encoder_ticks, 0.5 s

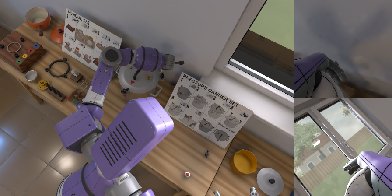R joints 30 35 57 139 -92 74 -111, 358 -301 513, 51 86 -7, 84 -47 27, 96, tips 15 -12 123, 21 106 124, 4 106 125, -13 107 122. L joints 122 48 -118 79 65 -82 109, 576 400 196, 0 0 -100, -29 -96 1, 52, tips 8 -12 124, 23 -79 126, 6 -79 125, -10 -40 66. Torso joints 474. Base. Camera 46 -172 1335, 28 35 -90, 84 -55 5
2386,2441,2696,3633,1006,2887,784,96,15,-12,123,21,106,124,4,106,125,-13,107,122,3436,2596,700,2952,2791,1116,3288,52,8,-12,124,23,-79,126,6,-79,125,-10,-40,66,474,0,0,2048

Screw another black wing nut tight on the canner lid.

2386,2441,2697,3634,1007,2888,784,96,15,-12,123,21,106,124,4,106,125,-13,107,122,3427,2562,719,2987,2790,1076,3347,47,17,-17,124,23,-79,126,6,-79,125,-10,-40,66,474,0,0,2048
